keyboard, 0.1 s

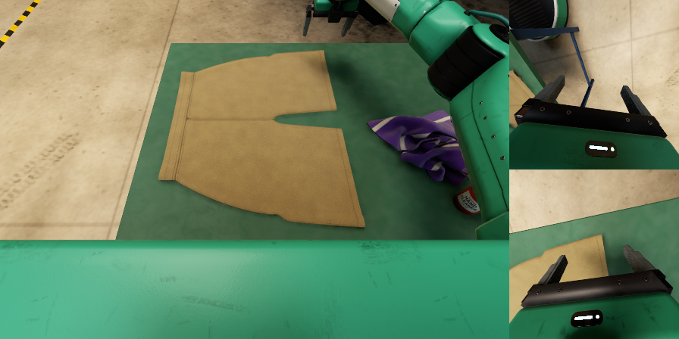R 219 429 742, 0 95 30, 100 0 -1, 110. L -592 390 303, 20 98 5, -89 16 42, 110. Base. Head 0 60. Camera 1305, 0 87 49, 100 0 0

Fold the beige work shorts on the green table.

L> d5 f9 w10 i1 e3 l1
